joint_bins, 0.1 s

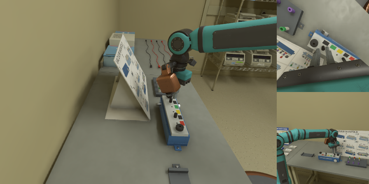R joints 50 -1 107 0 74 -81, 433 -436 101, 0 0 -100, -53 85 0, 18. Base. Camera 745 104 468, -24 -82 -52, -97 25 6

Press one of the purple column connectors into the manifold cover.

132 129 125 128 130 124 43 128 128 128
